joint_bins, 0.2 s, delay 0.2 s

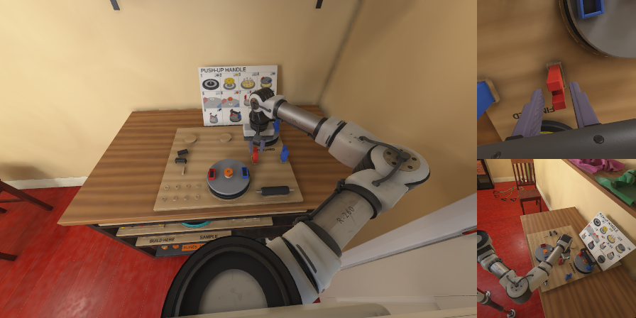R joints 66 99 -89 105 -81 89 39, 719 -114 90, -1 0 -100, 0 100 0, 34. Torso joints 602. Base. Head -4 49. Camera 248 -6 571, 66 -5 -75, -7 -100 0

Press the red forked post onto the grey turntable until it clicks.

128 128 128 128 127 127 128 79 128 128 128 128 128 128
